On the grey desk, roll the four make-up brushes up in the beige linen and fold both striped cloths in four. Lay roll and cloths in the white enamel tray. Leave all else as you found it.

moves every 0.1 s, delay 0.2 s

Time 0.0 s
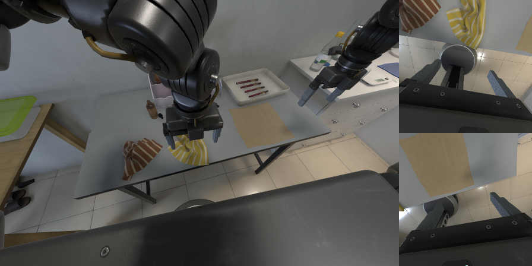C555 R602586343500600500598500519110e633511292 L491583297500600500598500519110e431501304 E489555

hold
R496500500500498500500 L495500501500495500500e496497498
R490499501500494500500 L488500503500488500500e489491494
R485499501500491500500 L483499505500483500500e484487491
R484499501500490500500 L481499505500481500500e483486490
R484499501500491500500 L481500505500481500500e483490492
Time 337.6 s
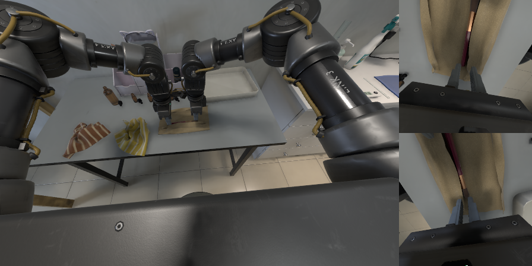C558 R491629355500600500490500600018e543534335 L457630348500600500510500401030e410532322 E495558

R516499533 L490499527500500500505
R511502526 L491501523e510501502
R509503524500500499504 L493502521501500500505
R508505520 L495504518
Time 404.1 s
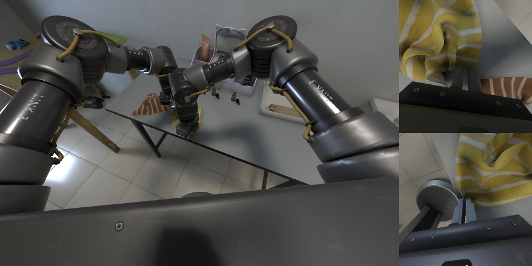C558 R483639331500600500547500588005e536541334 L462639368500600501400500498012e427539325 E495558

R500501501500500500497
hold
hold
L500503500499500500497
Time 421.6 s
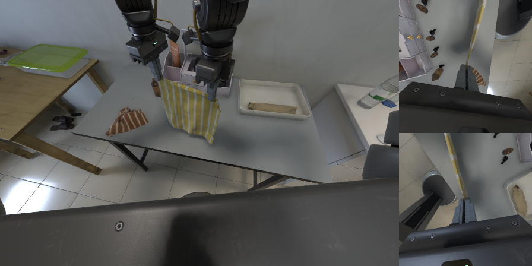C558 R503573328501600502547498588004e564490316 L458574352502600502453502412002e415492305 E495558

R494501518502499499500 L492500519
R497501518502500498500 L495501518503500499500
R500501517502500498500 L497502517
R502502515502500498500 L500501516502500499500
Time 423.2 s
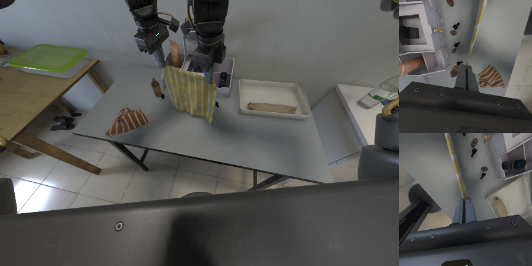C558 R503576353506599512546487588004e553491317 L458576376506599512455513412002e423500311 E495558

R501500499 L499500500
hold
hold
hold
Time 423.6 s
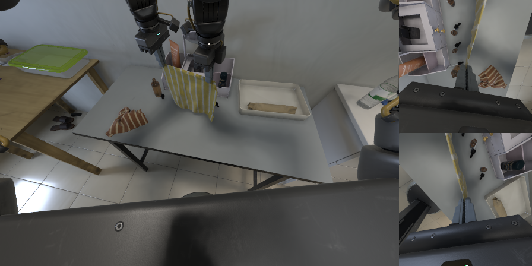C558 R503576353506599513545486588004e553491318 L458576377506599512455514412002e424501312 E495558

hold
hold
hold
R501505500 L499505501
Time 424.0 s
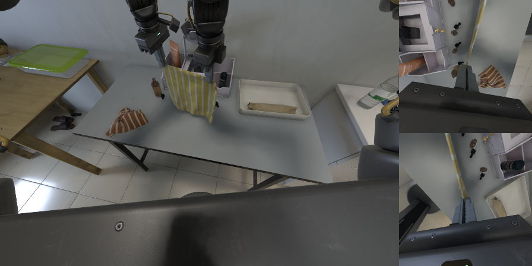C558 R503576353506599512545486588004e553491317 L458576376506599512455514412002e424501312 E495558

R500510500 L498509501
R500512499 L498511500
R500511499 L498511500
R500510498e499503502 L498510499
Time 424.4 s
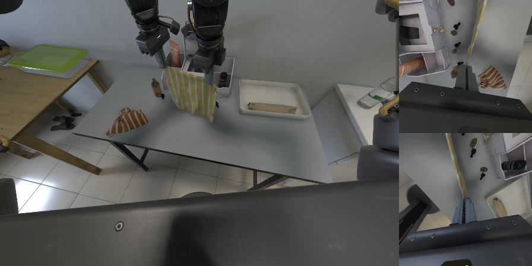C558 R503579353506599512545486588004e553492318 L458578377506599512455514412002e423502312 E495558

R500511498e499503502 L498510498
R499510496 L497509497
R498510495 L496509495
R496510492 L494509493
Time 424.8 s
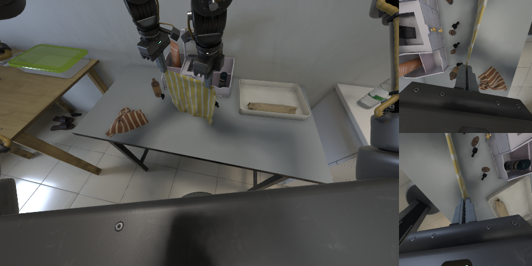C558 R503582352506599512545486588004e553493319 L458582376506599512455514412002e421503313 E495558

R495509490 L493509490
R494509488 L493509489e485499497
R494509487 L492509489e485500497
R495510487499500500500 L492509489e487500497
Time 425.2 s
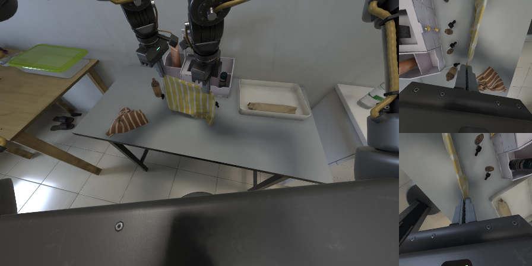C558 R501586349506599512545486588004e552495320 L456586372506599512455514412002e417504313 E495558

R495510488 L492509488499501500500
R494510488499500500500 L493509488499500501500
R494509487499500500500 L492509488499500501500
R494509486 L492510488499500501500
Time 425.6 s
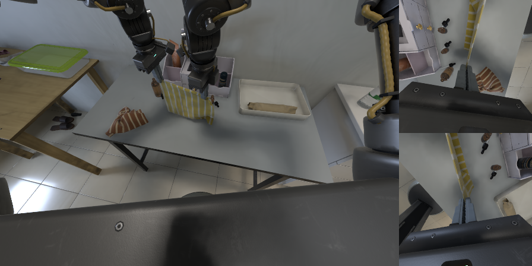C558 R499589344506599512546487588004e550496321 L454589368507599512454513412002e412504312 E495558

R494510487498500501500 L492509487
R494511486 L492510487499500501500
R494511487 L492510488
R494510487499500500500 L492510488499500501500
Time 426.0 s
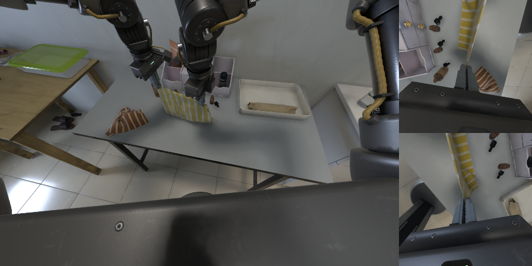C558 R496592339505599510545489588004e549498322 L451592362506599510455512412002e407505311 E495558

R494511487498500500500 L492510488499500501500
R494511486 L492511488498500501500
R494512486498500500500 L492511488
R494512486498500501500 L492512488499501501500
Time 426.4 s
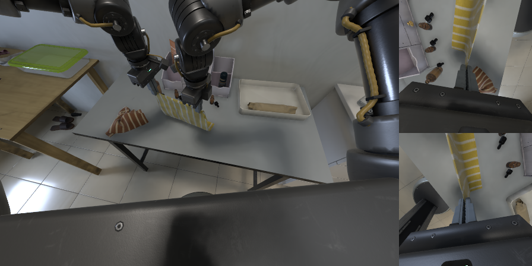C558 R493596334504600508545490589004e547500323 L448596357505600509455510411002e403506310 E495558

R494512487e493506502 L492512487499501502500
R494513487e492505502 L492512487
R494513487499500500500e491507502 L492512488499500501500
R493513486498500501500e494509504 L492512488499500501500
